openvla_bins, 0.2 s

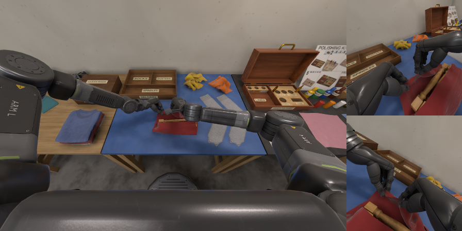R -5 -31 692, -30 40 87, -17 -92 36, 0, tips 14 39 125, 22 51 126, 3 49 126, -12 46 122, -28 49 109. L -69 -23 704, 50 58 64, -37 81 -45, 0, tips 14 -39 126, 21 -52 126, 4 -50 126, -13 -47 122, -28 -49 109. Base. Head 0 54. Camera 624, 0 -58 -82

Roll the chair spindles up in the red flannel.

129 124 134 133 120 128 0 128 128 128 128 128 128 128 128 128 128 128 128 128 128 128 126 125 129 144 128 130 0 128 128 128 128 128 128 128 128 128 128 128 128 128 128 128 128 128 128 128 128
